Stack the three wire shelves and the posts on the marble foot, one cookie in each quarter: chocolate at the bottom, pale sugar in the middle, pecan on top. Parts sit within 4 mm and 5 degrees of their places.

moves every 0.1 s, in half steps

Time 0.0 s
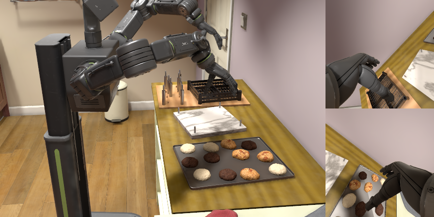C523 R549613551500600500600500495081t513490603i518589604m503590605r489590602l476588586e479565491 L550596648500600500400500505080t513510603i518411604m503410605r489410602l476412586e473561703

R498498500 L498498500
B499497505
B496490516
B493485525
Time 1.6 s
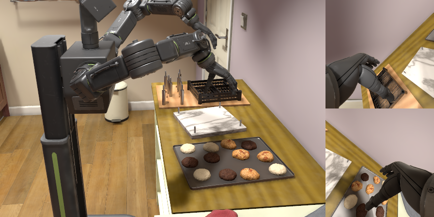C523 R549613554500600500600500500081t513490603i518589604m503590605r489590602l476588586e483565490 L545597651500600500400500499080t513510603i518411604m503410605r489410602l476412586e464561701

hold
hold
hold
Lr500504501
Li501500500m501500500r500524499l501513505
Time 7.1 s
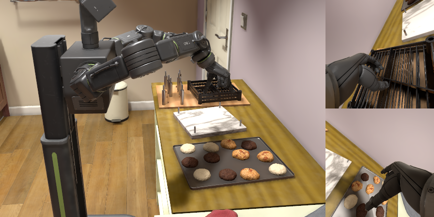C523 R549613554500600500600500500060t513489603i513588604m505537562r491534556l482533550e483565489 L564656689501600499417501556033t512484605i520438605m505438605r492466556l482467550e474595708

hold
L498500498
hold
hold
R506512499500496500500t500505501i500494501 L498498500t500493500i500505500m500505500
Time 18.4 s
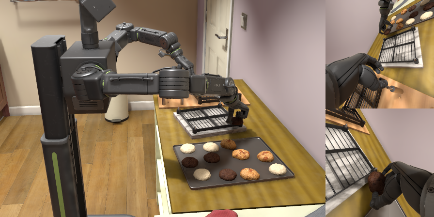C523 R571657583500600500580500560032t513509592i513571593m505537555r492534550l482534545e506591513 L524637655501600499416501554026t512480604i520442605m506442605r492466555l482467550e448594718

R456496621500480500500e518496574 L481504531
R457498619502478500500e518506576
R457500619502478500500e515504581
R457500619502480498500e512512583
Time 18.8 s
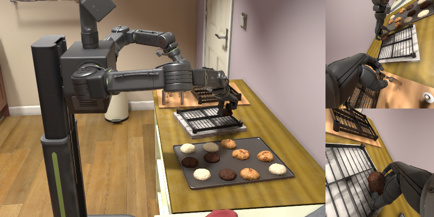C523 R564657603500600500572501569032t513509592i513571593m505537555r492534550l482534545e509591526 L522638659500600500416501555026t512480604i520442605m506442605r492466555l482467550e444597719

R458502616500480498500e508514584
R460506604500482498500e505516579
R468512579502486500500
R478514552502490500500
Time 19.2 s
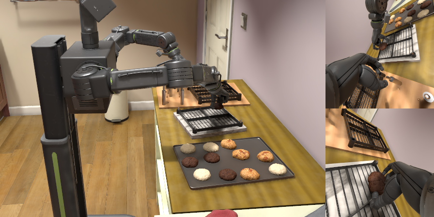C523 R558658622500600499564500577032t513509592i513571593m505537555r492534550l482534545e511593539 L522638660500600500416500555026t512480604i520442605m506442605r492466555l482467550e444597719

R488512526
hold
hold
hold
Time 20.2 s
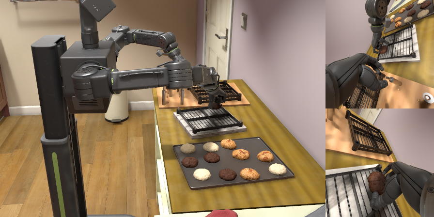C523 R557660625500600500563500578032t513509592i513571593m505537555r492534550l482534545e511595542 L522638659500600500416500555026t512480604i520442605m506442605r492466555l482467550e444597719

hold
R497512495 L497510495
R497524493 L497524495
R497532493 L499540496
R497530495 L499548496
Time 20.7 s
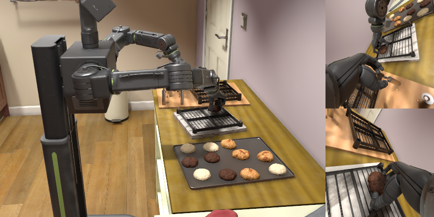C523 R557663624500600500563500578032t513509592i513571593m505537555r492534550l482534545e511597542 L522641659500600500416500555026t512480604i520442605m506442605r492466555l482467550e444597719

R497520497 L498550498502498500500
L497548497
L497540497
L498530498500500500500
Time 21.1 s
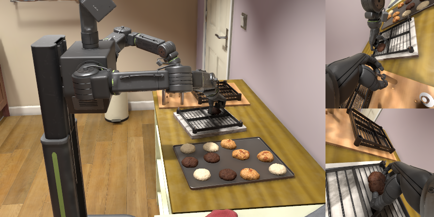C523 R557666624500600500563500578032t513509592i513571593m505537555r492534550l482534545e511598542 L522650659500600501416500554026t512480604i520442605m506442605r492466555l482467550e445598719

L498518498
hold
hold
hold
R498498498t499503500i500495500r500501499 L498500500t500497500i500503500m500502500
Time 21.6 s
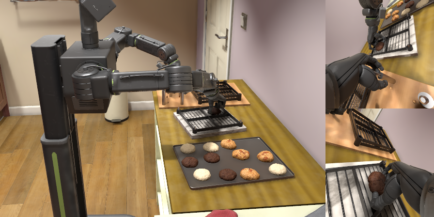C523 R557666624500600500563500578032t513509592i513571593m505537555r492534550l482534545e511598542 L522652659500600500416500554026t512480604i520442605m506442605r492466555l482467550e446598719

R498496498t500501500i500498500r500501500 Lt500495500i500505500m500504500
R498494498t500499501i500501501r500499500 L498502498i500505500
R498492498t501499501i500502502r500499500 L498500498t500496500i500505500m500504500
R496492499t501498503i500502503 L498494498t500496500i500505500m500504500
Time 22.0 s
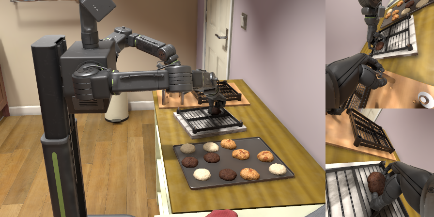C523 R557665624500600500563500578034t513508593i513573594m505537555r492534550l482534545e511598542 L522653659500600500416500554015t513475604i520448605m506446605r492466555l482467550e446598719

R496488499t500498504i500502504 L498486498t500496500m500504500
R496478499t499494506i500504505m500500503r500500502l500500501 L505476495t500498500i500502500m500501500
R497462495t499495505i500503504m500500505l500499503 L514466491t501493498i499503499m500502499r500500499l501500498
R497442479500502500500m500500505l500499503e498460481 L542460479t501488496i499505498m499504498r500500497
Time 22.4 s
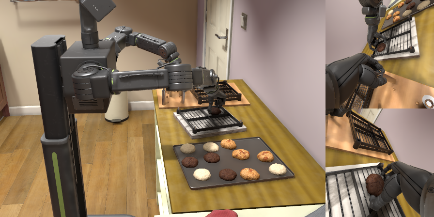C523 R556661624500600500563500578042t513502599i513577600m505537558r492534551l482533547e511596541 L523649658500600500416500554011t513473604i520449606m506448605r492466555l482467550e447597719

R493428457m500500504r500500502l500499503 L571458467t501488496i499506498m499505498
R486440425500504500500m500500503 L596464456t501488496i499507498m499507498l501500498
R482462398500506500500r500500502 L611472451t501488496i499507498m500508497r500500498l501500498
R480486379500508500500r500500502l501500501 L618480447t501487496m500509496r500500498
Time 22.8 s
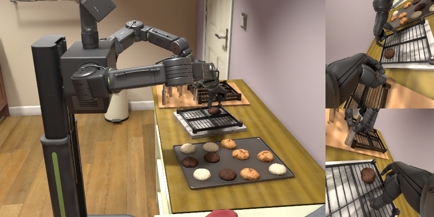C523 R555652612501600500565500576042t513502600i513577600m505537562r492534553l482533549e510588530 L540643651499600500416499555008t513471604i520453605m505448605r492466552l483467547e462590713

R478498370500510500500e475478390 L618484447498500498500t500488496r500500498l500500498
R476502368500510500500r500500502 L614486450r500500498l500500498
R476504370500508502500 L605486454m500509496r500500498
R476504370500508502500 L584490463
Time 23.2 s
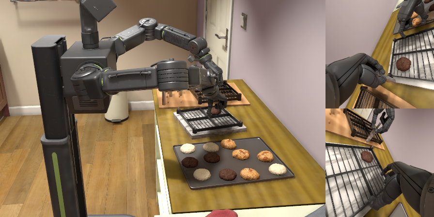C523 R552652590501600500569499573042t513502600i513577600m505537562r492534555l483533550e504585511 L559641643499600500416499555008t514471604i520453605m505448605r492466549l482467545e479585702

R476506370500508502500 L559492472t499488496r500499498l500499498
R474506367500508502500e442500401 L533496483
R474506367498508502500 L514496493e514494485
R476506370498508502500 Lt499492498i499501500m500507497r500499499l500499499
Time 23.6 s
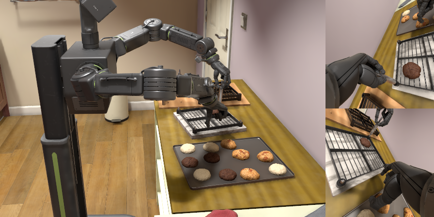C523 R548653568501600500572499569042t513502600i513577600m505537562r492534555l483533550e495585493 L565641640499600500416500555008t513471604i520453605m505448605r492465548l482466543e486585697

R475512372500510502500
R477520372500510502500 L498498500500500498500
R479528374500508500500 Lt499491497r499499499
R480532381498508500500e430524439
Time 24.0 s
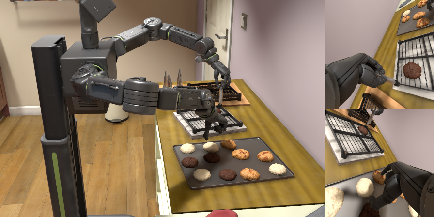C523 R545657546501600501576499565042t513502600i513577600m505537562r492534555l483533550e482589478 L565641640500600500416500555009t513471604i519452605m505448605r492464547l482465543e486584697

R479532391 Lt498492497
R484526416498506500500
R489520440e461528473
R493510468
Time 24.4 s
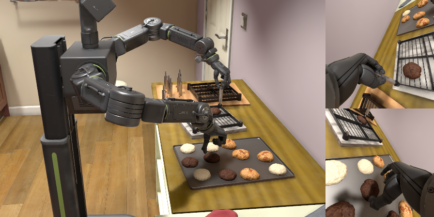C523 R542661533501600500578499563042t513502600i513577600m505537562r492534555l483533550e472593471 L565641640500600500416500555009t512472604i519453605m505448605r491464547l482465543e486584697

hold
R497500495
hold
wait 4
R499498504 L497498503
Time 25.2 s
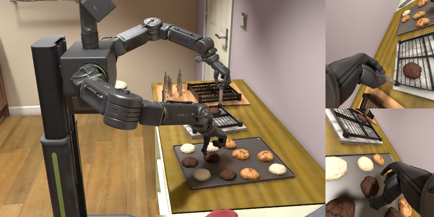C523 R542662531501600500578500563042t513502600i513577600m505537562r492534555l483533550e470594470 L565641640500600500416500555009t512472604i519453605m505448605r491464547l482465543e486584697

hold
hold
hold
hold
R498508500502500502500 L496504501498500498500
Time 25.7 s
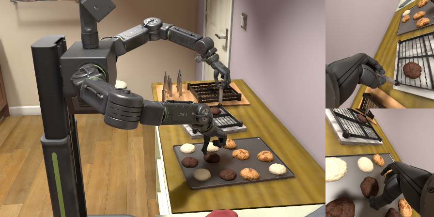C523 R542662532501600500578500563042t513502600i513577600m505537562r492534555l483533550e471594470 L565640641500600500416500555009t512472604i519453605m505448605r491464547l482465543e486584697

R498518500 L496510501495500495500
R500530502 L496518501
R500534502 L496522501t500491497m500508496
R500532502 L496524499
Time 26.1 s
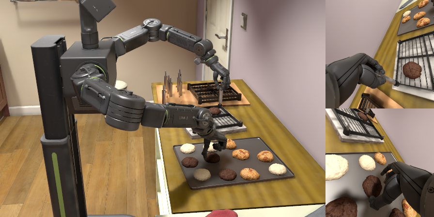C523 R542666532499600500578500563042t513502600i513577600m505537562r492534555l483533550e472596471 L565643641502600498416503555009t512472604i519453605m505448605r491464547l482465543e485586698

R498526500 L498526500
R498514500
hold
Lt500489497m500508497
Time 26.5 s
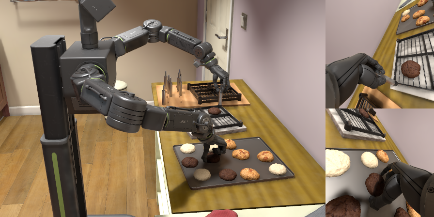C523 R542669532500600500578500563042t513502600i513577600m505537562r492534555l483533550e473597471 L565645641503600498416504555008t512472604i519453605m505448604r491464547l482465543e485587698

L500508502t501487496i500502499m500509497
Li500503499
hold
Lt500487496
Li499502499m500510496
hold
R502500502
hold
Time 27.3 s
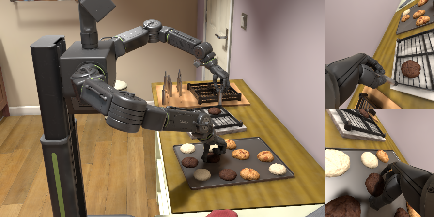C523 R542669532500600500578500563042t513502600i513577600m505537562r492534555l483533550e473597471 L565645641503600498416504554008t512472604i519453605m506448604r491464547l482465543e485587698

hold
hold
L500498502
L500488502
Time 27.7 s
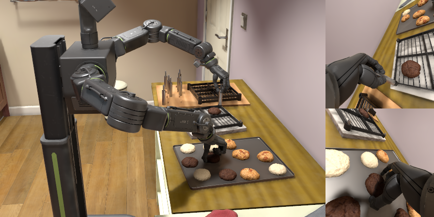C523 R543670532500600500578500563042t513502600i513577600m505537562r492534555l483533550e473597471 L565645641503600498416503555008t512472604i519453605m506448605r491464547l482465543e485587698

L500484502
L498482500t500489497i500501500m499509497
L496484499t500491498i500501500m499508497
hold
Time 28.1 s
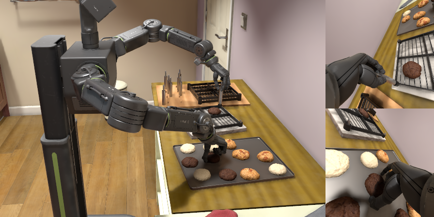C523 R543669532500600500578500563042t513502600i513577600m505537562r492534555l483533550e473597471 L565643641503600498416503555009t512472604i520453605m505448605r491464547l482465543e485586698

hold
Lt499492497i500501499
Li500500499m500507497
Lt499493498i500499500
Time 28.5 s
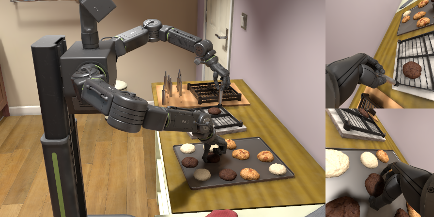C523 R543669532499600500578500563042t513502600i513577600m505537562r492534555l483533550e473597471 L565643641502600498416503555009t512472604i520452604m506448605r491464547l482465543e485586698

L496500501498500498500t500492497i499500500m499508496
L496502501499500494500t500491497i500501500
L498504502499500487500i500502500
L498506502499500485500t500490497
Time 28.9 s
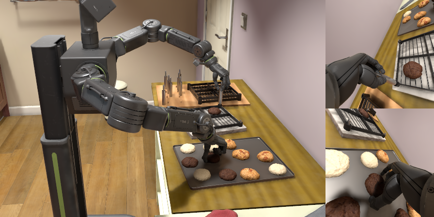C523 R543669532499600500578500563042t513502600i513577600m505537562r492534555l483533550e473597471 L565643641507600497416507555009t513472604i520452605m505448605r491464547l482465543e484587699

L498512502499500487500m500508496
L496516499500500492500m500509496
L498522500t499490497
L498524500
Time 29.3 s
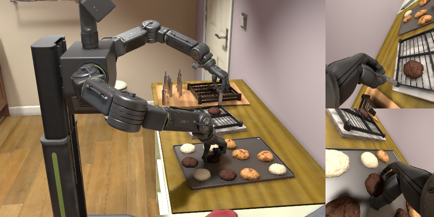C523 R542669532500600500578500563042t513502600i513577600m505537562r492534555l483533550e473597471 L565646641512599497417511555008t513471604i520453605m505448605r491464547l482465543e483588700

L498524500t499490497i499502499
L500522502500500500500t499488496m500510496
Lt499487496i499503499
Li500502499
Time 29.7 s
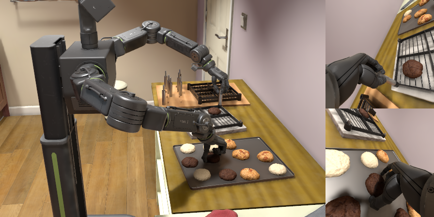C523 R542669532500600500578500563042t513502600i513577600m505537562r492534555l483533550e473597471 L565647641512599497417512555008t513471604i520453605m505448604r491464547l482465543e483589700

hold
hold
L500500502e500492498
L500488502
L500484502
